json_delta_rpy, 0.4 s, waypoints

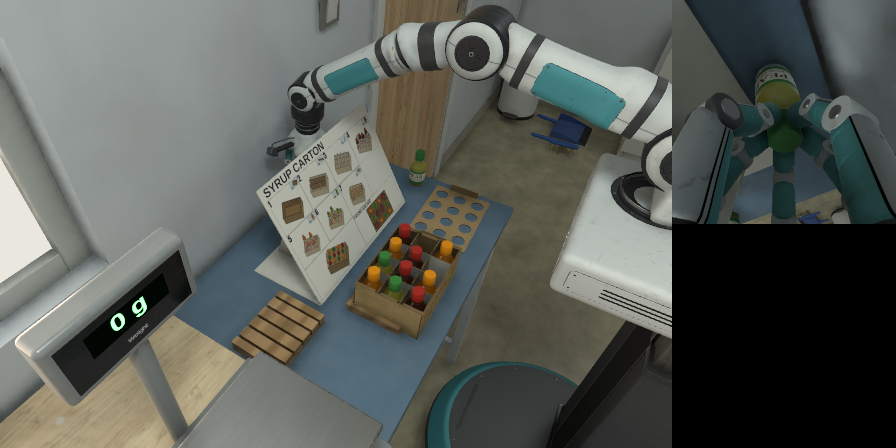R 793 -19 103, 11 -10 -99, 20 -97 12, 20, tips 0 -18 146, 17 -5 146, 10 15 147, -11 14 146, -17 -5 146. Base. Camera 201 803 870, 38 -62 -69, -85 -53 1

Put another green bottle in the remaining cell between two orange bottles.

{"arm": {"position": {"x": 4.3, "y": 8.2, "z": 55.2}, "rotation": {"roll": -0.1, "pitch": 0.0, "yaw": 0.7}, "grip": 0.03, "thumb": {"thumb_x": 0.0, "thumb_y": 16.5, "thumb_z": -9.7}, "index": {"index_x": -24.0, "index_y": 7.9, "index_z": -16.0}, "middle": {"middle_x": -15.0, "middle_y": -22.1, "middle_z": -17.0}, "ring": {"ring_x": 15.0, "ring_y": -19.0, "ring_z": -16.0}, "little": {"little_x": 24.0, "little_y": 8.0, "little_z": -16.0}}, "base": {"forward": 0.2, "left": 0.0, "turn_left": 0.0}}
